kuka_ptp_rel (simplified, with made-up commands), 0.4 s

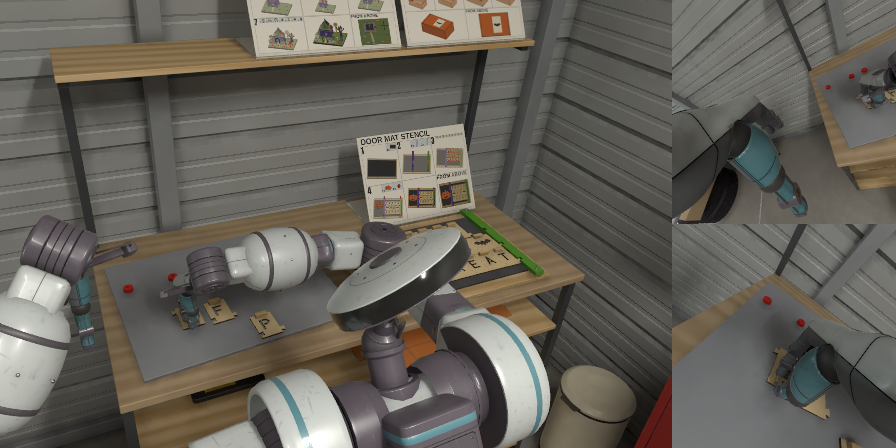R joints 122 8 -83 103 50 -98 88, 690 225 34, 1 0 -100, 100 3 1, 8, tips 22 41 153, 30 69 154, 5 70 154. L joints 29 85 60 129 90 -110 46, 455 476 303, 0 1 -100, -97 -26 0, 119, tips 21 14 152, 30 -130 154, 6 -130 154. Torso joints 279. Base. Camera -449 439 1021, 75 -40 -53, -44 -90 6

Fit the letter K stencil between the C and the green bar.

R: PTP_REL {A1 1.76, A2 0.34, A3 1.18, A4 0.31, A5 1.97, A6 -0.87, A7 -0.44}
R: GRIP(0.0)
R: SET_thumb({thumb_x 0.7, thumb_y 11.1, thumb_z -4.2})
R: SET_index({index_x -0.9, index_y -7.7, index_z -2.8})
R: SET_middle({middle_x 0.4, middle_y -4.1, middle_z -1.9})
L: PTP_REL {A1 0.03, A2 -0.02, A3 0.04, A4 0.11, A5 0.04, A6 -0.06, A7 0.08}
